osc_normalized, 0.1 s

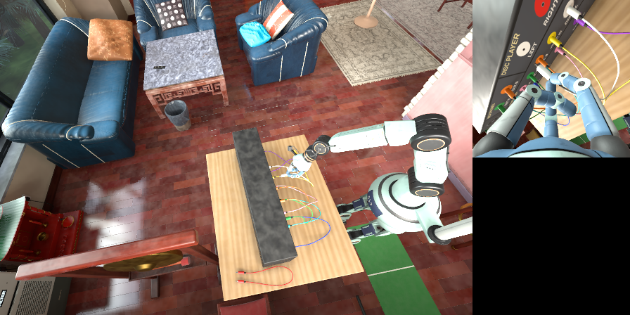R 575 -130 233, 51 8 -86, -84 -16 -51, 12, tips 0 28 100, 6 3 145, -6 3 145. Base. Camera 785 353 1254, 5 -51 -86, -99 6 -9

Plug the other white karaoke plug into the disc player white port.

[0.041, 0.000, -0.014, 0.010, -0.003, -0.011, 0.76, 0.000, 0.000, 0.000, 0.000, 0.000, 0.000, 0.000, 0.000, 0.000, 0.000, 0.000, 0.000]
